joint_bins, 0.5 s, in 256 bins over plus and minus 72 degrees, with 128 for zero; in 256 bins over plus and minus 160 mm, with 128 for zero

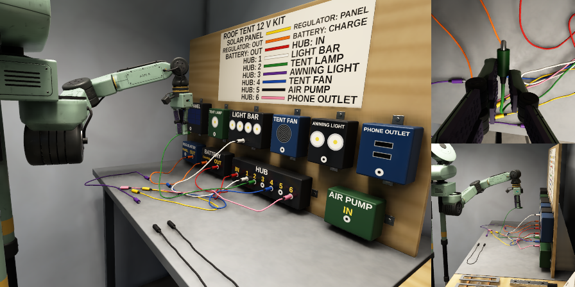R joints -78 106 70 97 -106 -102 -33, 680 218 221, 10 1 -99, 16 -99 0, 11. Torso joints 618. Base. Camera 172 -711 350, 58 80 -16, 81 -58 5

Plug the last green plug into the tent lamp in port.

151 127 137 93 136 130 157 14 127 128 128 128
